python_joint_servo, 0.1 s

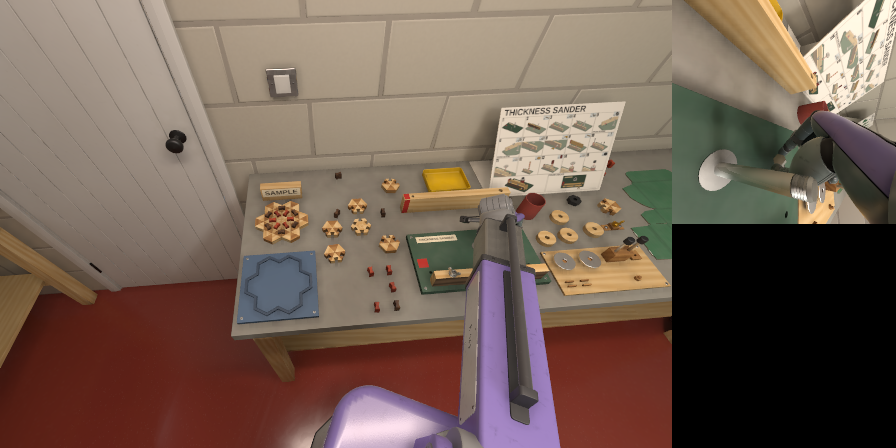R joints 2 78 114 -35 -51 16, 711 -110 40, -16 -43 -89, 98 -20 -8, 0, tips 15 34 122, 16 63 122, 7 32 72, -8 28 66, -17 30 58. Torso joints 699. Base. Camera 27 196 831, 57 20 -80, 33 -94 0
arm.servo_j([0.028, 1.359, 0.114, -0.609, -0.895, 0.271])
arm.gripper.move(0.000)
arm.move_thumb(0.015, 0.034, 0.122)
arm.move_index(0.016, 0.063, 0.122)
arm.move_middle(0.007, 0.032, 0.072)
arm.move_ring(-0.008, 0.028, 0.066)
arm.move_little(-0.017, 0.030, 0.058)
torso.move(0.699)
base.move(0.000, 0.000, 0.000)

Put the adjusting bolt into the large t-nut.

arm.servo_j([0.028, 1.377, 0.112, -0.602, -0.911, 0.259])
arm.move_thumb(0.016, 0.048, 0.117)
arm.move_index(0.018, 0.047, 0.118)
arm.move_middle(0.007, 0.033, 0.071)
arm.move_ring(-0.008, 0.029, 0.064)
arm.move_little(-0.016, 0.031, 0.058)
